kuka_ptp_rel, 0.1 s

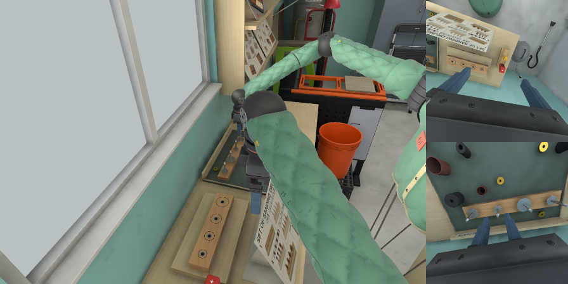R joints 102 56 -128 87 -81 62 -150, 819 -502 191, -1 0 -100, 4 100 0, 32. L joints 105 64 -82 121 106 -104 59, 620 316 584, 0 0 -100, 0 100 0, 110. Torso joints 859. Base. Camera 581 770 1058, 25 -77 -59, -96 -26 -6

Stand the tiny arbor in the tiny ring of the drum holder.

R: PTP_REL {A1 -2.06, A2 -0.55, A3 1.42, A4 -1.65, A5 -0.49, A6 -0.43, A7 -0.16}
